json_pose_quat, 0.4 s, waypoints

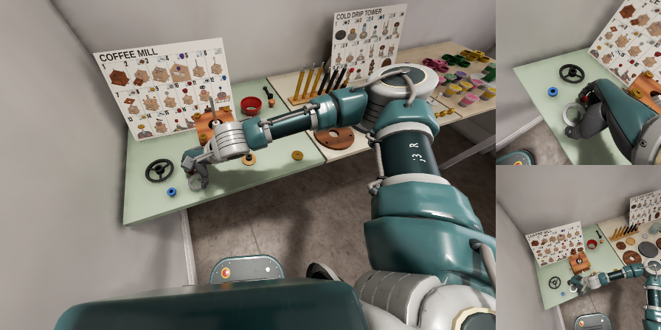R 386 144 53, -25 25 -94, 71 71 0, 47, tips 15 4 124, 15 89 125, 6 43 74, -10 40 66, -21 39 59. Base. Camera 123 -7 514, 54 -4 -84, -7 -100 0
{"arm": {"position": [0.386, 0.144, 0.053], "rotation": [0.165, -0.377, -0.909, -0.067], "gripper": 0.047, "thumb": [0.015, 0.004, 0.124], "index": [0.015, 0.089, 0.125], "middle": [0.006, 0.043, 0.074], "ring": [-0.010, 0.040, 0.066], "little": [-0.021, 0.039, 0.059]}, "base": [0.000, 0.000, 0.000]}

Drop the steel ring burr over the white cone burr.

{"arm": {"position": [0.388, 0.144, 0.027], "rotation": [0.165, -0.378, -0.909, -0.066], "gripper": 0.046, "middle": [0.006, 0.043, 0.075]}}
